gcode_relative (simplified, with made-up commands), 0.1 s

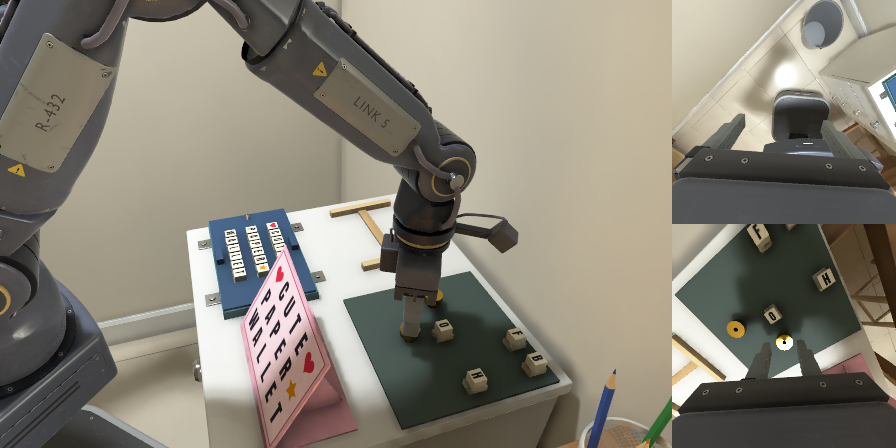R 341 -552 772, 0 1 -100, -96 -27 0, 36. L 368 167 958, 0 0 -100, 0 -100 0, 110. Base. Camera -94 -667 1226, 72 37 -58, 46 -89 -1

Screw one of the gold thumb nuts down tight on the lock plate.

T1 G91 G1 X-0.3 Y-0.2 Z-3.0 A-0.3 B0.1 C0.0 S36.3
